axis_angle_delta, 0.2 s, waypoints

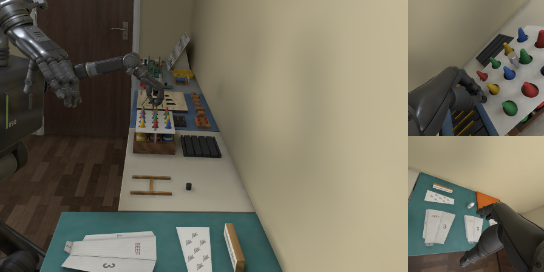R 397 -324 434, 0 1 -100, 99 -15 0, 96, tips 15 -12 123, 21 106 124, 4 106 125, -13 107 122, -28 104 102. L 359 587 137, 7 1 -100, -99 -8 -7, 0, tips 15 -44 123, 24 -50 125, 7 -50 125, -10 -41 58, -21 -41 53. Base. Camera 818 -1019 680, -12 92 -38, 98 17 10

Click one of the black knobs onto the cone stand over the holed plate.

right position: 0.3 0.2 0.0; rotation: -0.65 0.76 -0.08 0.2
left position: 0.0 0.1 -0.3; rotation: -0.40 0.91 0.10 1.2; thumb: 0.1 -0.6 -0.1; index: -0.1 0.3 -0.1; middle: -0.1 0.3 -0.1; ring: -0.1 -0.1 -0.1; little: 0.0 -0.1 -0.2
base: 0.0 0.0 0.0
